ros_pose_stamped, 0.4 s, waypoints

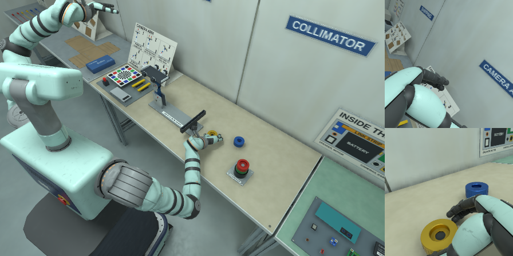R 587 -269 25, 72 32 -62, 41 -91 0, 65, tips 13 1 104, 17 78 105, 4 78 105. L 558 210 594, 77 -57 -27, -55 -82 16, 81, tips 13 10 103, 18 -89 104, 3 -89 105. Base. Camera -81 -520 955, 55 31 -78, 49 -87 0
right_pose: {position: {x: 0.5874, y: -0.2693, z: 0.0248}, orientation: {x: -0.879, y: -0.188, z: -0.428, w: 0.090}}
right_gripper: {position: 0.0649}
right_thumb: {thumb_x: 0.0128, thumb_y: 0.0007, thumb_z: 0.1043}
right_index: {index_x: 0.0173, index_y: 0.0783, index_z: 0.1052}
right_middle: {middle_x: 0.0037, middle_y: 0.0780, middle_z: 0.1049}
left_pose: {position: {x: 0.5576, y: 0.2104, z: 0.5940}, orientation: {x: 0.775, y: -0.185, z: 0.556, w: 0.238}}
left_gripper: {position: 0.0806}
left_thumb: {thumb_x: 0.0127, thumb_y: 0.0103, thumb_z: 0.1033}
left_index: {index_x: 0.0178, index_y: -0.0890, index_z: 0.1043}
left_middle: {middle_x: 0.0034, middle_y: -0.0895, middle_z: 0.1053}
base: {forward: 0.0000, left: 0.0000, turn_left: 0.000}

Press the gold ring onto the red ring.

right_pose: {position: {x: 0.5916, y: -0.2670, z: 0.0228}, orientation: {x: -0.879, y: -0.188, z: -0.428, w: 0.091}}
right_gripper: {position: 0.0477}
right_thumb: {thumb_x: 0.0128, thumb_y: 0.0072, thumb_z: 0.1043}
right_index: {index_x: 0.0173, index_y: 0.0680, index_z: 0.1052}
right_middle: {middle_x: 0.0037, middle_y: 0.0679, middle_z: 0.1049}
left_pose: {position: {x: 0.5574, y: 0.2104, z: 0.5939}, orientation: {x: 0.775, y: -0.185, z: 0.556, w: 0.238}}
